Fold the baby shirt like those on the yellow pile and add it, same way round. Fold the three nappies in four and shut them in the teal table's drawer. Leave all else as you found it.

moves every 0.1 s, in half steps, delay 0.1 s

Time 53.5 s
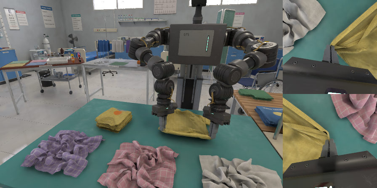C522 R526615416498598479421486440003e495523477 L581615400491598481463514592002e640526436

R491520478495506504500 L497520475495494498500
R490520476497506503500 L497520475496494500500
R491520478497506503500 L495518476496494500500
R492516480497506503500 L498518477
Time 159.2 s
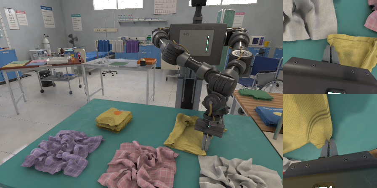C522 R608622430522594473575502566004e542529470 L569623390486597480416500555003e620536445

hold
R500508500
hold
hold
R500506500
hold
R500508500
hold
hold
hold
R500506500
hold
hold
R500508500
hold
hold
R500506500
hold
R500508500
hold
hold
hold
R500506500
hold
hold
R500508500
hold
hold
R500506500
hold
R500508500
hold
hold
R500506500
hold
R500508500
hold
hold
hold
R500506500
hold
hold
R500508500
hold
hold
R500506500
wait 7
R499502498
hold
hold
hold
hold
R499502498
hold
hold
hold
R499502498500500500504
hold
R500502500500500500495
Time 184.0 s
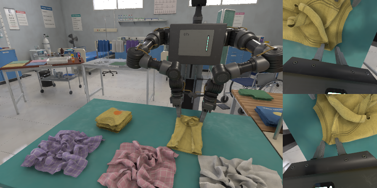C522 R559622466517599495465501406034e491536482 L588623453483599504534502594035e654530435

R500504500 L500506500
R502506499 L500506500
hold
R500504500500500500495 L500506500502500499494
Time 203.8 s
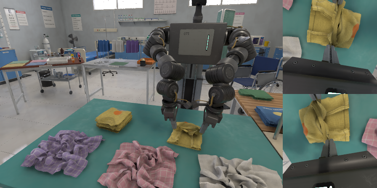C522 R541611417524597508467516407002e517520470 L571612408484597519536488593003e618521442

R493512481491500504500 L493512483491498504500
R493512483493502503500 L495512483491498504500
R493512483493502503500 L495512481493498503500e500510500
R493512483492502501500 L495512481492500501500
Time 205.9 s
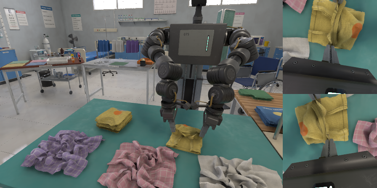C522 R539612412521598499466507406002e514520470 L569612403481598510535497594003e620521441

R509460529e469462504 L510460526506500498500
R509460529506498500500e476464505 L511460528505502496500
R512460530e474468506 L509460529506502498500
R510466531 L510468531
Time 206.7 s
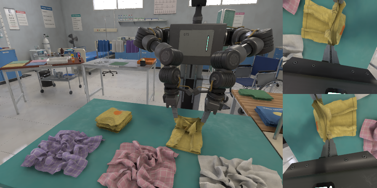C522 R543598422521598504467511406002e503509473 L573599413484598515536492593003e632511436

R514474535 L511474532500500500500
R515474537498500501500 L511474534497500499500
R515474539 L513476538
R514476540499500503500 L515478537e532480494
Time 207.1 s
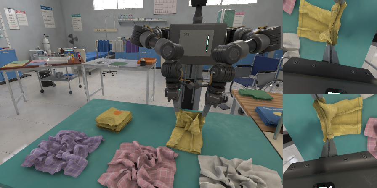C522 R545593429520598504467511406002e498506474 L575594419485598514536492593003e639508435

R514478540 L515480539498500501500
R516480541499500503500 L515480537
R516482541 L514482540
R516484541498500501500 L513486538497500499500
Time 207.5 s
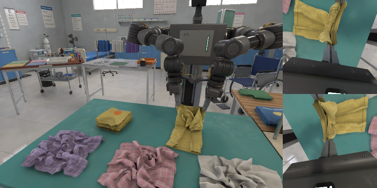C522 R548589436519598503466510406002e494503476 L578590426485598512536494593003e645505434

R514486540 L514490540
R514488542498502501500 L515492539
R515490544498500501500e488490507 L514494542498500501500
R518492547496500501500e490492506 L518494545
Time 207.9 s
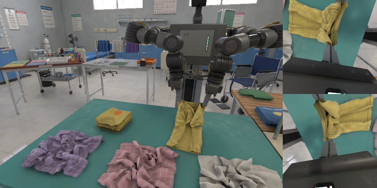C522 R551586444518598502466508406002e491502478 L580588433485598511535495593003e649504433

R518492547e487492505 L518496547498498501500
R518494545497500499500e493498505 L518496545498500501500
R514494542497500499500 L514496542496500501500e513484501
R511498532 L511498532e509480501
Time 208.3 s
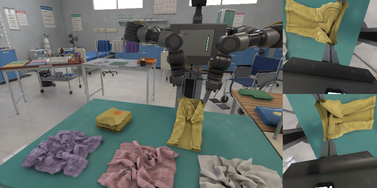C522 R554585452518598500466506406002e489501479 L583587441484598509535497594003e653504433

R508496520 L506496521e503476501
R503498507 L503498507502500499500
R499502496503500501500 L499502496504500499500
R493502481504500500500 L495502481506500498500
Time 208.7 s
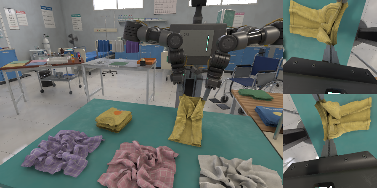C522 R556584457518598499466505406002e488500479 L585586446484598508535498594003e654501433

R489502472508500499500 L492502473507500497500
R486502465509500496500 L489502466508500499500
R486502460509500496500 L485502463510500498500
R486502458511498496500 L484502459512502497500
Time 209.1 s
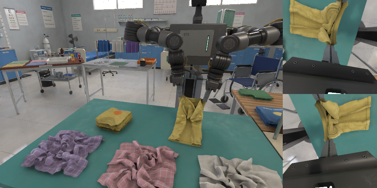C522 R554585453519598504466510406002e489501479 L584587442486598513535493593003e652502433

R485502456512498497500 L483502457511502496500
R484502459512500497500 L486502458509502496500
R485502463510500498500 L487502462509500496500
R488500468 L490500469508500499500
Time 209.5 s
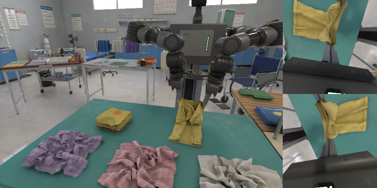C522 R551585445521597511467518407002e493501477 L580587434488597520536485592003e646502434

R492500475504500499500 L491500478506500500500
R495500487502500499500 L495500487
R498500494
hold
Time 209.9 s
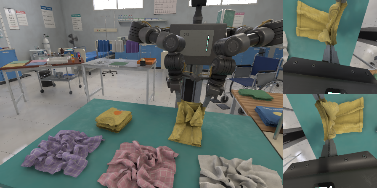C522 R549585440522596514467521408002e496501476 L579587429488596524536481591003e642502434

hold
R501500502502500499500
hold
hold
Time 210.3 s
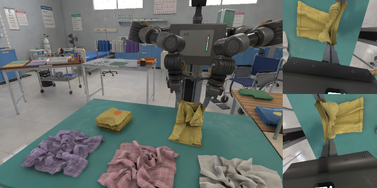C522 R549585440522596515467521408002e496501475 L579587429488596524536481591003e642502434

hold
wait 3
R498500494 L499500496
R496500489 L496502491
R493500483 L493502483
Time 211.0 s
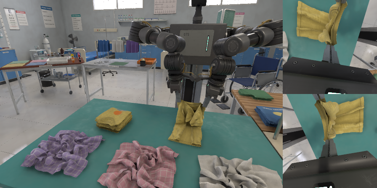C522 R549585439522596515468522408002e496502475 L579587429488596524536481591003e642502434

R492500480498500501500 L494502479
R490500476 L492502475498500501500
R489502472496500500500 L490502474
R490502469 L490502474496500501500
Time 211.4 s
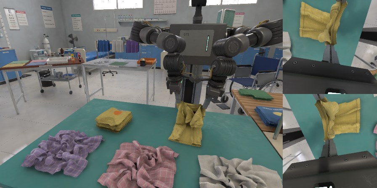C522 R548586436522596515468522408002e498501475 L577588425488596524536482591003e639502435

R490502469496500500500 L489502472
R490502469 L489502472497498503500
R489504472496500500500 L492502473497498503500
R489506472 L492506475
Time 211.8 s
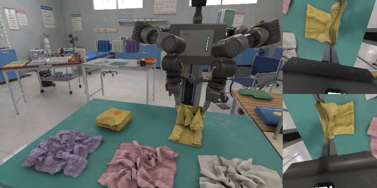C522 R546586430523597512468520407002e501502474 L575588420487597522536483592003e635503436

R490508474496502500500 L492508475496500501500
R490512474496502500500 L490512476496500501500
R488516475494502500500 L490514476494500502500
R490522474494500500500 L490518476494500502500
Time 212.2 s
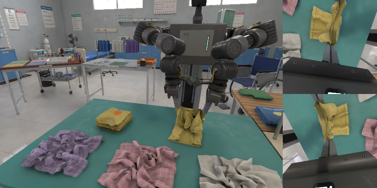C522 R544587425523597510467517407002e503503473 L574590415486597520536486592003e632504436

R490524474494500500500 L490520476495500504500
R492526475494500500500 L491522478495498504500
R490526476494502502500 L491526478494498502500
R490526476494502502500 L492526480493498503500
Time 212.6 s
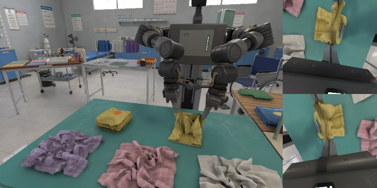C522 R542592420523597506467514407002e505506472 L572593411484597518536489593003e629507437

R491526478494500502500 L494524479
R492526480494500500500 L494524479494500502500
R495528481494500500500 L493526481494500500500
R493530481492502501500 L493528483492500501500
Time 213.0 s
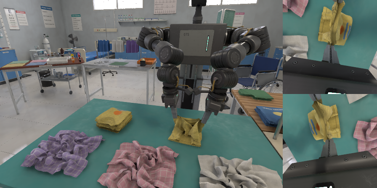C522 R540597416522597503466510406002e508509471 L571598407482597514535493593003e627510438

R493530481493502503500 L493528483493498503500
R493530481 L493530483494498502500
R495530483494500502500 L494530485494500502500
R495532487 L495530487
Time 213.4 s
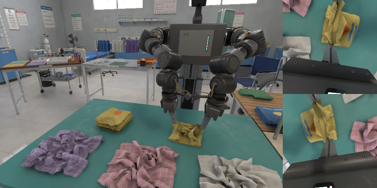C522 R539602412521598499466506406002e510513471 L569603404481598510535497594003e625514439

R495528487494500502500 L497528488496500500500
R496528489 L496528491496498500500
R496528491496500501500 L496524491
R496528491 L497526493496500501500
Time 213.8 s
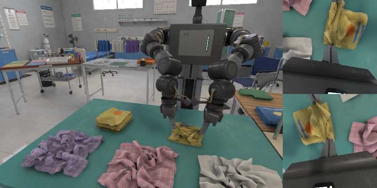C522 R538608410520598496466504406002e513518470 L568609401481598507535500594003e622518440

R497528493 L497526493
R495528493498502501500 L497524493
R496524495 L498522494
R497520497 L499518496
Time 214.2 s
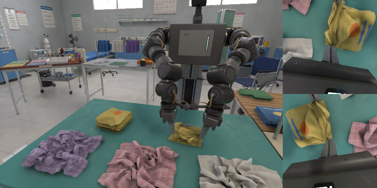C522 R538613408520598495466503406002e516522470 L568614400480598506535501594003e620522442

R499514496498500501500 L499512498
L499506498
R499502498
hold
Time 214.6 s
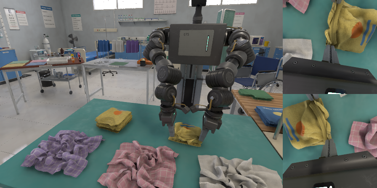C522 R537616408520598494465502406002e517524470 L568616399480598506535501594003e618525443

hold
R500500500
R499502498 L499502498498500501500
R498504494498500501500 L500504494496498501500
